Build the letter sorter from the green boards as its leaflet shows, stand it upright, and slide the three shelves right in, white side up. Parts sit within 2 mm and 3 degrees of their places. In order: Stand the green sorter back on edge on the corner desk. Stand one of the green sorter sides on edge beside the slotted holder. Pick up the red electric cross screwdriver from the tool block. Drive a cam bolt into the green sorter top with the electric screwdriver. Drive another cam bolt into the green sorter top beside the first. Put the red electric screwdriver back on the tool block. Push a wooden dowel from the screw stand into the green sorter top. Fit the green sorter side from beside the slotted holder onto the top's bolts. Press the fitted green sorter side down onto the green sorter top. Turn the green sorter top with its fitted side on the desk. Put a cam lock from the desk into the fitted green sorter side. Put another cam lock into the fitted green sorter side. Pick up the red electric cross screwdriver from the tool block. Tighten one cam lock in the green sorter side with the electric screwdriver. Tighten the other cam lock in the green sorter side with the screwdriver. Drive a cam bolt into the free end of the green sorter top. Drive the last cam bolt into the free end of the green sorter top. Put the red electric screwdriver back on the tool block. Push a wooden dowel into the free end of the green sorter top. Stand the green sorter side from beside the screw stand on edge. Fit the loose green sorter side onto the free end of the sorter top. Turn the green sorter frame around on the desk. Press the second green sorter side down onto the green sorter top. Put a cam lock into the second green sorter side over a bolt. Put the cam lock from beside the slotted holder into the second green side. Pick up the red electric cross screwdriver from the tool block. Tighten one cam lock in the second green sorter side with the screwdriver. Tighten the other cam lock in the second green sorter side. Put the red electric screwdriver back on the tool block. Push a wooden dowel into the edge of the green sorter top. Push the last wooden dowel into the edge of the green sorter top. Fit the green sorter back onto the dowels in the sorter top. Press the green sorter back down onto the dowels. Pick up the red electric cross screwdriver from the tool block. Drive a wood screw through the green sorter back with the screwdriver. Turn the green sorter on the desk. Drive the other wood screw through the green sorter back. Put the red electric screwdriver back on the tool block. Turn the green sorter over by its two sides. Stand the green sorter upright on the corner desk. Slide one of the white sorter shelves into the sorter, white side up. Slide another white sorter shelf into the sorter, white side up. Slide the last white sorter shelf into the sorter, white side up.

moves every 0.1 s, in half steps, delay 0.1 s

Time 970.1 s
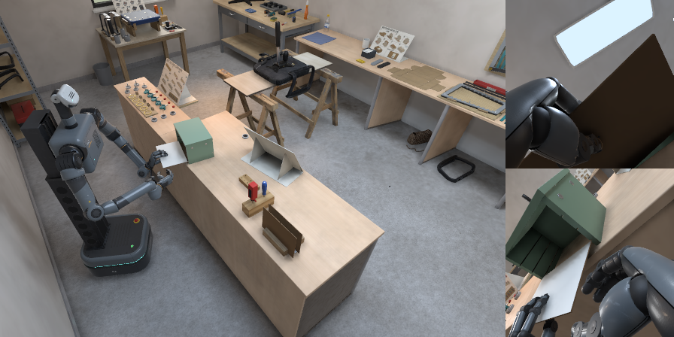C542 R352855632454513588588517544036t517521624i526573625m506573624r485573621e288826520 L345858678590489543503598518000t518460623i524447625m506448624r487450620e253824696

L502500502500498500500
hold
L502498500
L504498500500498500500
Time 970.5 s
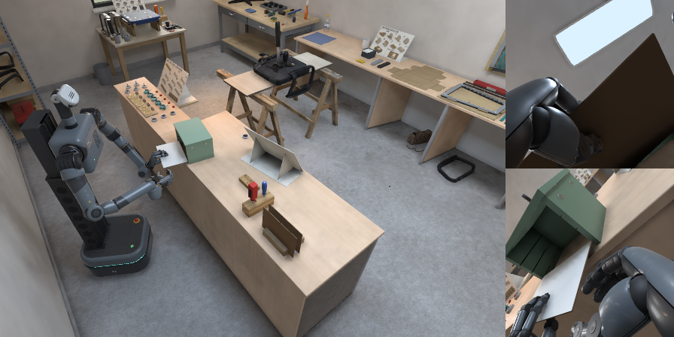C542 R352855632454513588588517544036t517521624i526573625m506573624r485573621e288826520 L346858678589490544503598518000t518460623i524447625m506448624r487450620e253824696

hold
L502498500498498498500
hold
L502498500
